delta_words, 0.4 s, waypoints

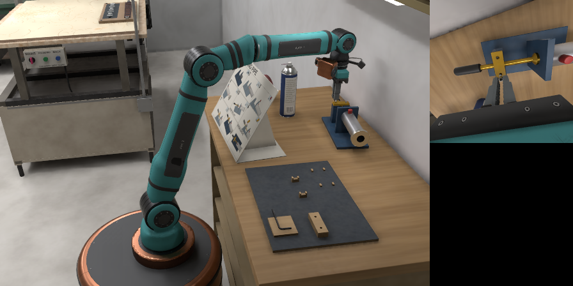R 461 732 1660, 0 100 0, 8 0 -100, 9. Base. Camera 863, -2 49 87, 100 3 0

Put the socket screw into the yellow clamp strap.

R down 12 near 1 cw 1 close 9 B500500500
